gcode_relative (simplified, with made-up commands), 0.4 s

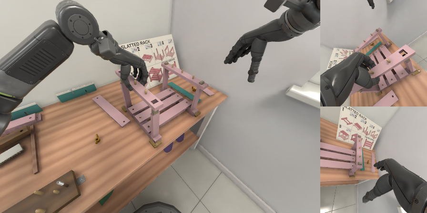R 467 -328 1088, 0 0 -100, 100 0 0, 96, tips 15 -12 123, 21 106 124, 4 106 125, -13 107 122, -28 104 102. L 527 3 1011, 1 -1 -100, -46 89 -1, 30, tips 15 -24 124, 21 -69 125, 4 -69 125, -13 -69 122, -28 -66 110. Base. Camera 165 -17 1261, 69 -14 -71, -17 -99 3

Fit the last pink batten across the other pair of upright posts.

T2 G91 G1 X-0.9 Y0.0 Z-12.6 A0.1 B0.5 C0.2 S15.0
